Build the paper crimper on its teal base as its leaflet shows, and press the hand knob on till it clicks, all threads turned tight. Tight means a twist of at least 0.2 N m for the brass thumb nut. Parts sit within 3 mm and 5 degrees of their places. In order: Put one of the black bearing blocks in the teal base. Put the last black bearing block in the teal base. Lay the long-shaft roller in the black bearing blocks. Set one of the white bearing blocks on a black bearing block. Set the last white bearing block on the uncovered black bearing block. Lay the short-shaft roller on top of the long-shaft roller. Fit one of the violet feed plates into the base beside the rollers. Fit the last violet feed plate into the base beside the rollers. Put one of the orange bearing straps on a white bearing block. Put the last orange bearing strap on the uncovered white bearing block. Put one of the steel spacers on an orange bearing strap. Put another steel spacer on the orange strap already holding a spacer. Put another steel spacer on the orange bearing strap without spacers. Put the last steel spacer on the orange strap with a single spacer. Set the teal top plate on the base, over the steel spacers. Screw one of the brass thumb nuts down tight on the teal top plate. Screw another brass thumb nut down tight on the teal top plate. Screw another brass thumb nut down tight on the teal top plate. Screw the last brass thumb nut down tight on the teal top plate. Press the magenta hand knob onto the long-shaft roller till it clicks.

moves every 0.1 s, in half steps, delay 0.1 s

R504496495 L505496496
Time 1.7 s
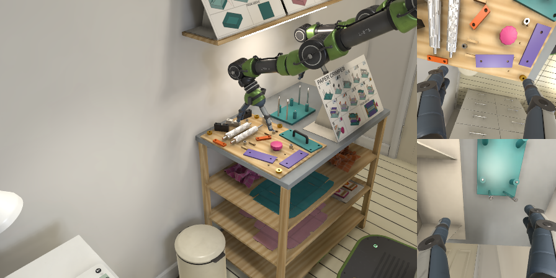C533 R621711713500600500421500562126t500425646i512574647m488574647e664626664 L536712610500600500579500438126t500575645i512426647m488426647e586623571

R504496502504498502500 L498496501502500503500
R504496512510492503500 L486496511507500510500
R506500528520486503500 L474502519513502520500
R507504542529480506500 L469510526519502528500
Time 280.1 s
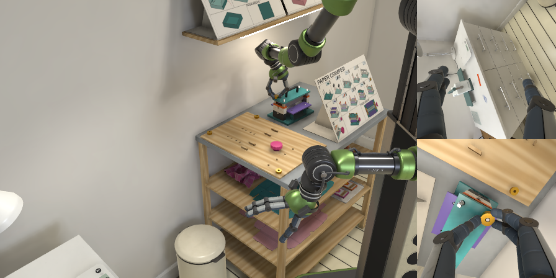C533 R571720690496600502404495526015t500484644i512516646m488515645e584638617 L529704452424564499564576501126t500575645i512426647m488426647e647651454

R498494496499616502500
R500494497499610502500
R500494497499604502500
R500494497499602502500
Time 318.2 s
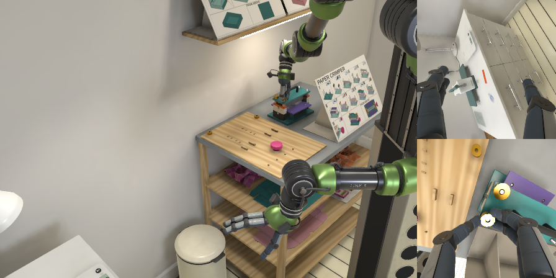C533 R579720680503600504538496593015t500484644i512515646m488516646e586631614 L514704437424565499564576501126t500575645i512426647m488426647e632651439

R501496498502630501500
R501496498502634501500
R501496498502636501500
R501496498503638503500
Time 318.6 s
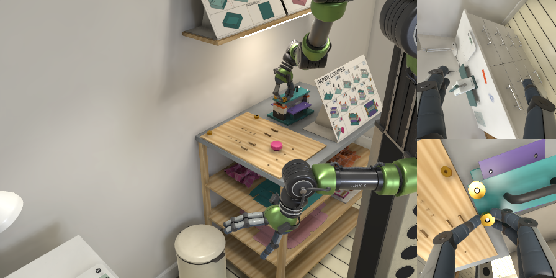C533 R578720680505600500593495536014t500483644i512514646m488516646e589639604 L514704437424565499565576501126t500575645i512426647m488426647e632651439

R501496498504638501500
R501496498504638501500
R503496500503638500500
R503496500503638500500
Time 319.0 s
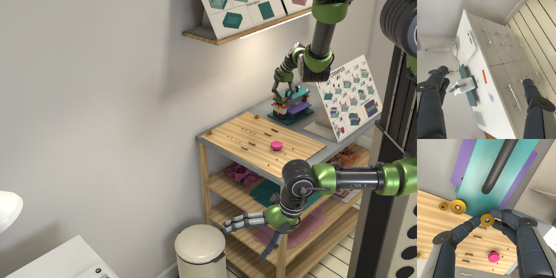C533 R579720681505600497591494459014t500483644i512514645m488515646e589647591 L514704437424564499564576501126t500575645i512426647m488426647e632651439

R503496500506636500500
R501496498506628500500
R501496498506594500500
R500496500506552500500
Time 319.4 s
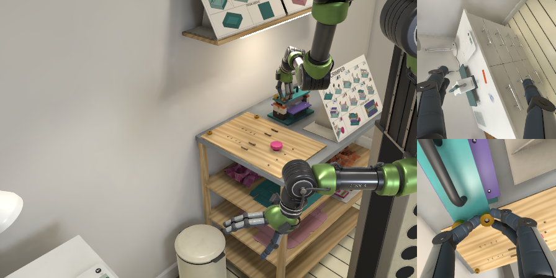C533 R579720681501600494537494407014t500482644i512513645m488515646e587651582 L514704437424564499564576501126t500575645i512426647m488426647e632651439

hold
hold
hold
hold
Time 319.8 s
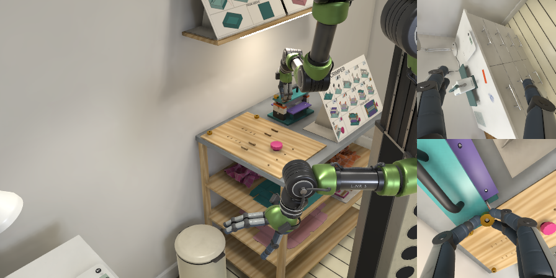C533 R579720681501600495523495403014t500483644i512513645m488515646e586652581 L514704437424564499564576501126t500575645i512426647m488426647e632651439

R500496500501484498500t500507498i500495498m500494498
R500496497500464500500t500501500i500499500m500499500
R500496497500430500500t500499500i500501500m500501500
R498496496500398500500t500497500i500502500m500502500
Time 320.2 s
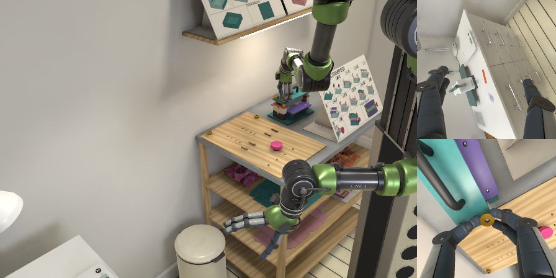C533 R579720681502600496531495405016t500482645i512514646m488516646e586652581 L514704437424564499564576501126t500575645i512426647m488426647e632651439

R500496497500374500500i500502500m500503500
R498496499500364503500
R498496499500360503500i500501500
R498496499500360503500i500500499
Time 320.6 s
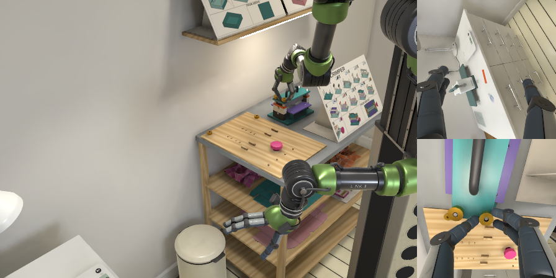C533 R579720680505600497587494451022t500479645i512517646m488518646e588649587 L514704437424564499564576501126t500575645i512426647m488426647e632651439

R500498497500360503500t500501499
R501498496500360503500t500501500
R501496496499360502500
R501496496497362500500
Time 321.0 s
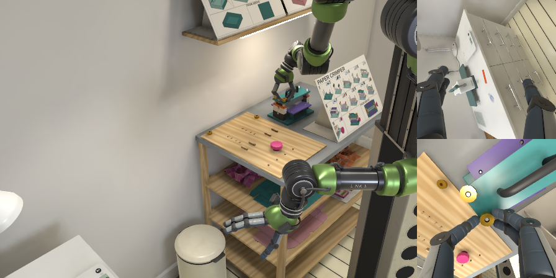C533 R579720680505600502595495529021t500480644i512518645m488519646e589643599 L514704437424564499564576501126t500575645i512426647m488426647e632651439

R501496496497364500500i500502501m500501500
R502496494497368500500t500499500
R502496494497374500500
R502496494497378500500i500502500m500501500
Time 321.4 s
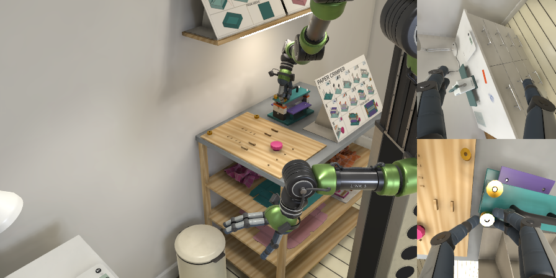C533 R579720680503600505555495583022t500480645i512519646m488519646e587634611 L514704437424564499564576501126t500575645i512426647m488426647e632651439

R503496497498382499500t500499500i500502500m500501500
R503496497498384499500m500501500
R501496498498382499500m500501500
R503498497498380499500
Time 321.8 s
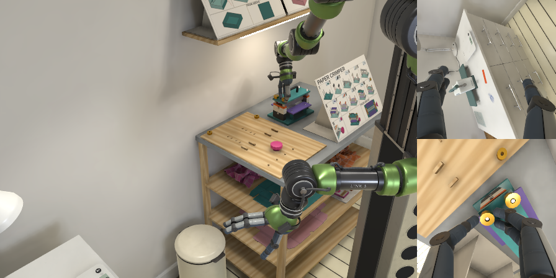C533 R579720680499600505481495598025t500478645i512521646m488520646e583629615 L514704437424564499564576501126t500575645i512426647m488426647e632651439

R501498498500376500500
R501498498500370500500
R501498498501366498500
R503498497500362497500
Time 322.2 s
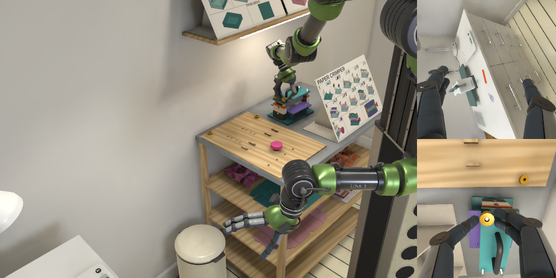C533 R579720680495600503420495560025t500478645i512521646m488521646e579634609 L514704437424565499564576501126t500575645i512426647m488426647e632651439

R503498497500362497500
R503496500501362498500
R501498498501360498500
R501498498501360498500
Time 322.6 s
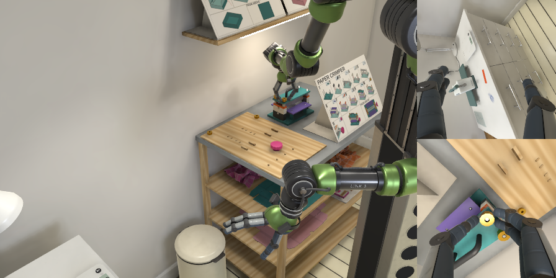C533 R579720680495600499400495495026t500478645i512521646m488521646e579643597 L514704437424565499565576501126t500575645i512426647m488426647e632651439

R500498500503360500500
R500498500503362500500
R500498500502366501500
R502498501502372501500
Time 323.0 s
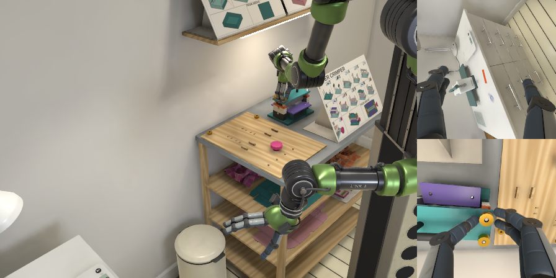C533 R579719680497600495435495424026t500478645i512521646m488521646e582650585 L514704437424564499564576501126t500575645i512426647m488426647e631651439

R500498503504406501500
R503498503504446501500
hold
R501498498
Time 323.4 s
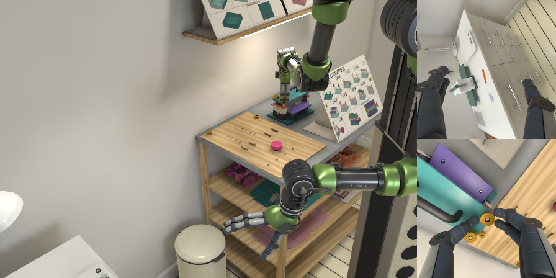C533 R579719681500600496490496401026t500478645i512521646m488521646e584652581 L514704437424564499564576501126t500575645i512426647m488426647e632651439

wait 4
R501498496
hold
R501498496
hold
hold
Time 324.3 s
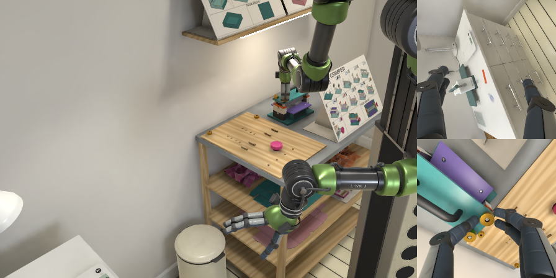C533 R579719681500600496491496400026t500478645i512521646m488521646e585652580 L514704437424564499564576501126t500575645i512426647m488426647e632651439

R501498498500516500500t500504500i500496500m500496500
R501498498500536500500
R501498498500570500500m500496500
R503498497500600500500t500501500i500501500m500500499
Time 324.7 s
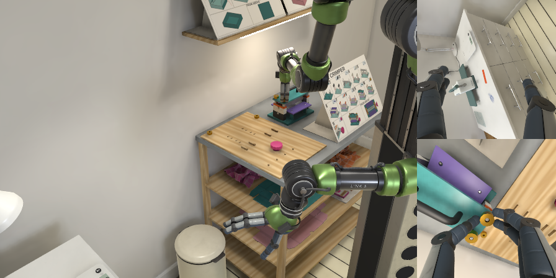C533 R579719681500600496483496402021t500480645i512518646m488519646e584652581 L514704437424564499564576501126t500575645i512426647m488426647e632651439

R503498497500622500500t500505498i500497499m500496499
R504496498501634498500t500512495i500492497m500492497
R503496497501636498500t500515494i500490497m500490497
R503496497503638497500
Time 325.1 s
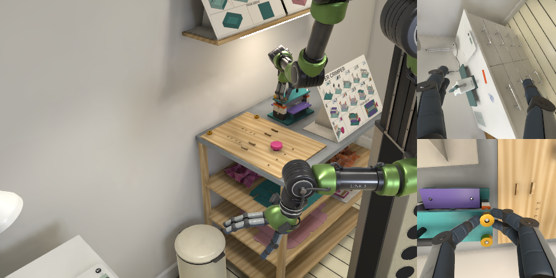C533 R579720680496600497422494438016t500482644i512515645m488516645e582649586 L514704437424564499564576501126t500575645i512426647m488426647e632651439

R503496497500636497500i500492498m500490497
R501496496500636497500t500513495i500492497
R501494496498636499500i500491497
R501494496498636499500
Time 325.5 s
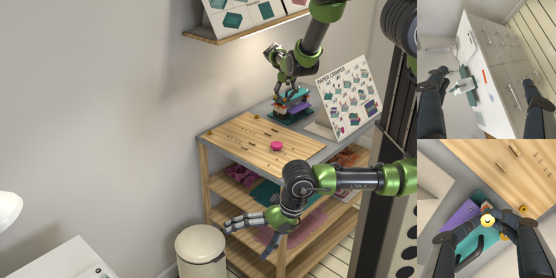C533 R579720680495600500400495502015t500483644i512515645m488515646e579643597 L514704437424564499564576501126t500575645i512426647m488426647e632651439

R501494496498632499500
R501494496498626499500
R501494496498616499500
R501494496498608499500
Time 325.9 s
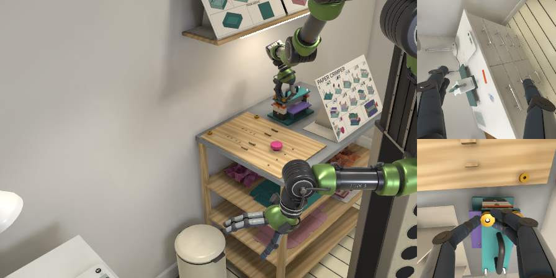C533 R579720680497600504430495571015t500483644i512515645m488515646e579635609 L514704437424564499564576501126t500575645i512426647m488426647e632651439

R501494496499600502500
R501494496499596502500t500508497i500495498m500493497
R501494498499594502500t500509497i500493498m500491497
R501496498500596500500t500511496i500492497m500490496
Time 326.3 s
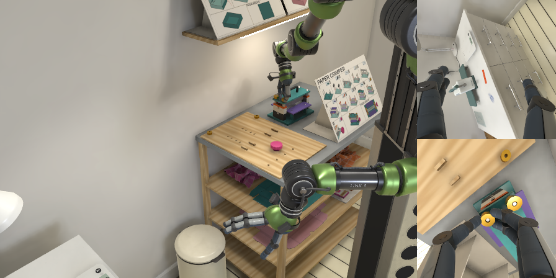C533 R579720680500600504489496599015t500483644i512515645m488516646e582630615 L514704437424564499564576501126t500575645i512426647m488426647e632651439

R501496498500600500500t500513496i500490497m500488496
R501496498502604501500t500513495m500489496
R501496498502614501500m500488496
R501496498502622501500
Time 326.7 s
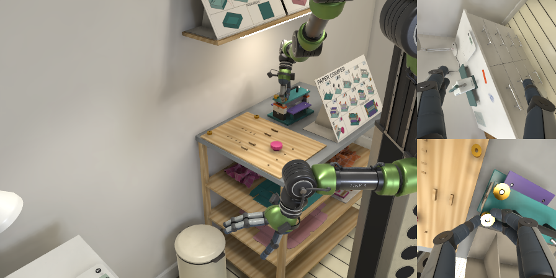C533 R579720680503600503545496589014t500483645i512515646m488515646e586631614 L514704437424565499564576501126t500575645i512426647m488426647e632651439

R501498498502630501500
R501498498502634501500t500512495i500491497m500490496
R501498498502638501500
R501498498502638501500
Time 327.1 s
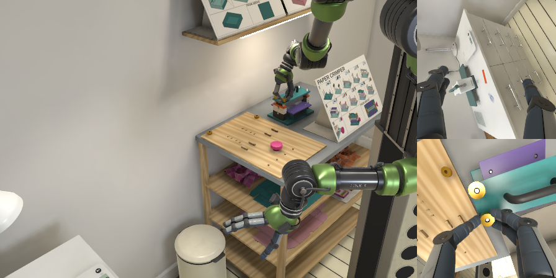C533 R578720680505600501593495535014t500483645i512515646m488515646e589639604 L514704437424565499564576501126t500575645i512426647m488426647e632651439

R501498498502638501500t500511496i500492497m500491497
R501498498503638500500
R503498497503638500500i500493497
R503498497504636498500
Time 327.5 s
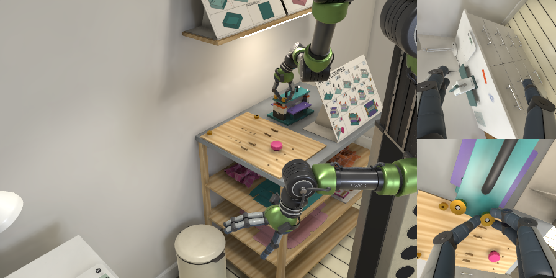C533 R579720681505600496591494458015t500483645i512514646m488515646e589647592 L514704437424564499564576501126t500575645i512426647m488426647e632651439

R503498497506634500500
R501496498506628500500
R503496500506594500500
hold
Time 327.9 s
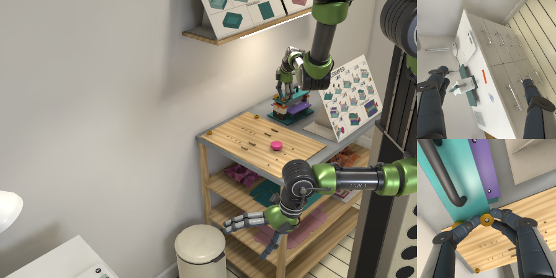C533 R579720681501600494537494407015t500482645i512514645m488514646e587651582 L514704437424564499564576501126t500575645i512426647m488426647e632651439

R501496498504520498500
Rt500510496i500495498m500493497
Rt500509497i500496499m500494498
Rt500508497
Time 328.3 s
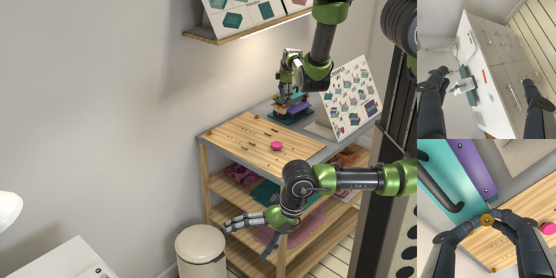C533 R579720681501600496523496403015t500482645i512514645m488515646e586652580 L514704437424564499564576501126t500575645i512426647m488426647e632651439

R501496498500494500500t500504499i500498500m500497499
R500496497500480500500t500501500i500499500m500499500
R500494497500452500500t500499500i500501500m500501500
R498496496500416500500t500497500i500502500m500502500
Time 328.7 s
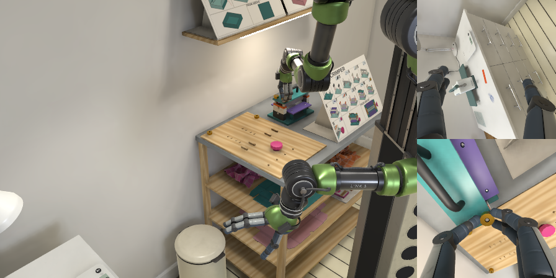C533 R579720681501600496529496405017t500482645i512515646m488516646e586652581 L514704437424564499564576501126t500575645i512426647m488426647e632651439

R500496497500386500500i500503499m500503499
R500498497502368501500m500503500
R498498499500362503500t500500499
R498496499500360503500
